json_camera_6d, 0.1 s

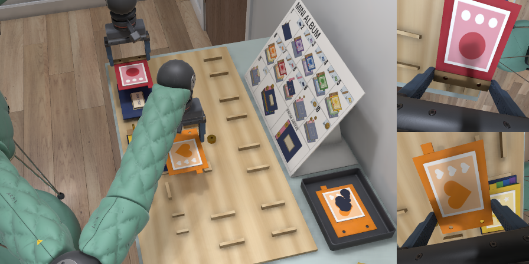R -45 22 1328, 3 69 72, -97 18 -14, 99. L -208 -223 1559, 2 69 72, -97 18 -15, 100. Camera 1065, -2 -69 -72
{"right": {"position": [-0.045, 0.022, 1.328], "rotation": [0.226, 0.699, -0.679, -0.974, 0.181, -0.139], "gripper": 0.099}, "left": {"position": [-0.208, -0.223, 1.559], "rotation": [0.235, 0.700, -0.674, -0.972, 0.182, -0.149], "gripper": 0.100}}

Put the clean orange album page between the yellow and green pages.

{"right": {"position": [-0.090, 0.000, 1.351], "rotation": [0.227, 0.701, -0.676, -0.974, 0.178, -0.143], "gripper": 0.089}, "left": {"position": [-0.207, -0.223, 1.559], "rotation": [0.234, 0.700, -0.675, -0.972, 0.182, -0.149], "gripper": 0.090}}
